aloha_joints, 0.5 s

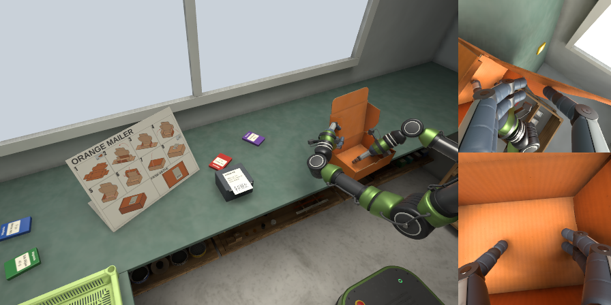R joints -17 3 94 34 -68 88, 554 -37 821, 43 -1 -90, 7 -100 5, 86, tips 0 -52 145, 12 50 147, -12 51 146. L joints 9 10 72 117 -64 97, 626 87 946, 37 -89 -28, 51 -6 86, 26, tips 0 22 145, 12 -21 146, -12 -21 147. Torso joints 656. Base. Camera 7 896 1685, 66 -31 -68, -43 -90 0
[0.158, 0.170, 1.253, 2.037, -1.124, 1.688, 0.21, 0.000, 0.022, 0.145, 0.012, -0.021, 0.146, -0.012, -0.021, 0.147, -0.293, 0.048, 1.633, 0.598, -1.188, 1.530, 0.68, 0.000, -0.052, 0.145, 0.012, 0.050, 0.147, -0.012, 0.051, 0.146, 0.656, 0.000, 0.000, 0.000]

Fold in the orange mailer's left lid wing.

[0.181, 0.152, 1.294, 1.958, -1.159, 1.738, 0.21, 0.000, 0.024, 0.146, 0.012, -0.021, 0.146, -0.012, -0.021, 0.147, -0.294, 0.052, 1.599, 0.593, -1.175, 1.524, 0.67, 0.000, -0.052, 0.146, 0.012, 0.051, 0.147, -0.012, 0.047, 0.148, 0.655, 0.000, 0.000, 0.000]
